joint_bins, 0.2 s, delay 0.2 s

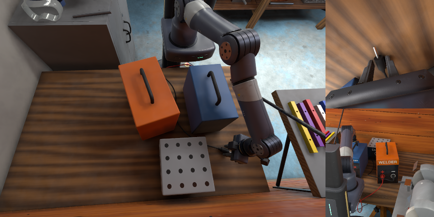R joints -14 82 28 -8 77 -49, 687 127 20, -7 -15 -99, 91 -42 0, 31. Torso joints 401. Base. Camera 752 -207 732, -40 7 -91, 11 99 3

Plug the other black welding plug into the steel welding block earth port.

128 128 128 128 128 128 73 128 128 128 128
